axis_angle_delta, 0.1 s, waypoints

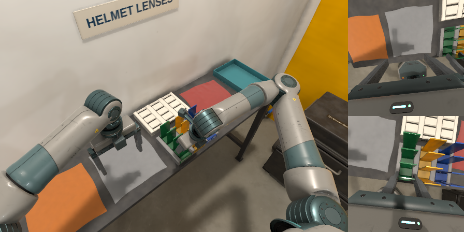R 525 -203 86, 34 0 -94, -1 -100 0, 50. L 577 41 188, 0 0 -100, 0 -100 0, 128. Base. Camera 195 137 829, 50 -42 -76, -64 -77 1

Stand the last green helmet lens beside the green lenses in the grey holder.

right position: 0.0 0.0 -0.1; rotation: -0.17 0.02 0.98 0.6; gripper: 6.4
left position: 0.0 0.0 0.0; rotation: -0.55 -0.83 -0.07 0.1
base: 0.0 0.0 0.0
